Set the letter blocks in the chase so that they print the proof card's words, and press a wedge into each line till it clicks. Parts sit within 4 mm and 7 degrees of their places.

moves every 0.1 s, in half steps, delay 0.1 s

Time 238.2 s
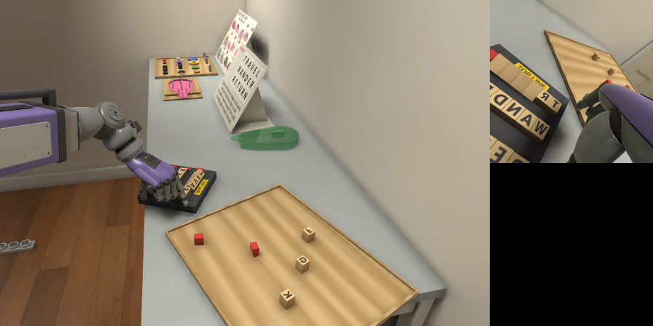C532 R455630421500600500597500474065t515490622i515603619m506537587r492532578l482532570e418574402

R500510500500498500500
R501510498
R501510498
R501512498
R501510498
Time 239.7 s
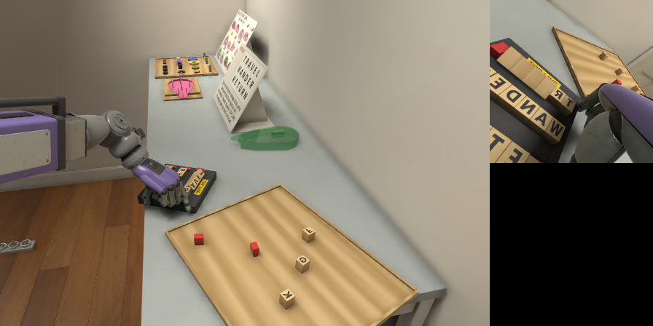C532 R456636423499600500597500476065t511489622i511601619m506537587r492532578l481532570e419578405

R512500521t507502501i508503500
R513500523502492501500i508504500
R512500525502492501500t509501501i509504500
R512500525500492500500t511501501i510504500
R512500527500492500500t513501501i511504500
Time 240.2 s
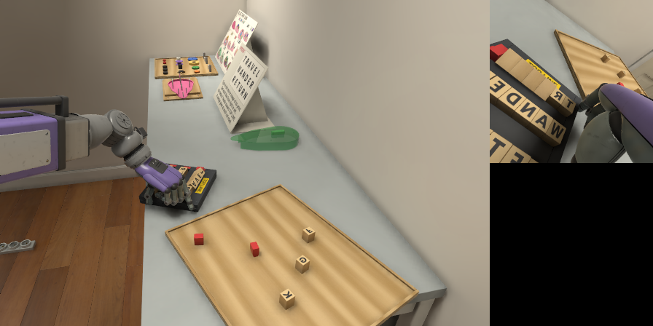C532 R458636425500600500598500478064t508490621i511602618m506537587r492532578l481532570e421578406

R512500527502492501500t515501501i512504500
R512500527502492501500t517501501i513504500
R511500529500492500500t518500500i514503500
R511500529500492500500t520500500i515503500
R511500529t521500500i515503500
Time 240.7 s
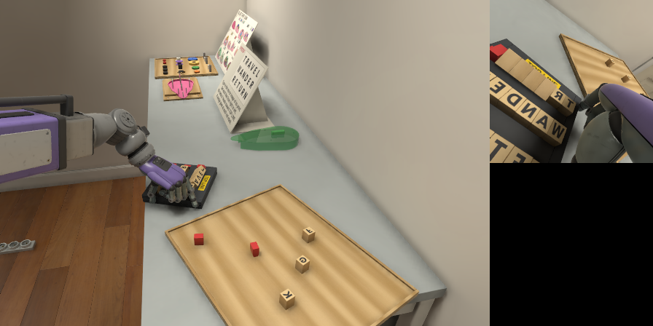C532 R459636427499600500598501482063t508492621i512603618m506537587r492532578l481532570e422578408

R511500529500494500500t522499500i516503500
R511500531500494500500t523498500i515502500
R511500531501494498500t524498500i515502500
R509500529500494500500t524497499
R507500522i509501500
